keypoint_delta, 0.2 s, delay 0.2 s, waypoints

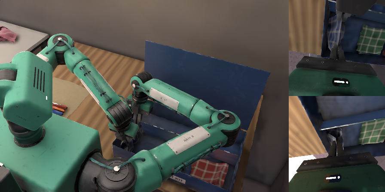R -27 932 802, -10 97 -21, 91 0 -42, 4. L -65 930 715, 10 97 22, 91 0 -42, 4. Base. Camera 1041, 0 69 72, 100 -1 0

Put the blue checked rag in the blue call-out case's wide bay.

R533519484496500503504500499 L533519484496501501504501498 B500500500
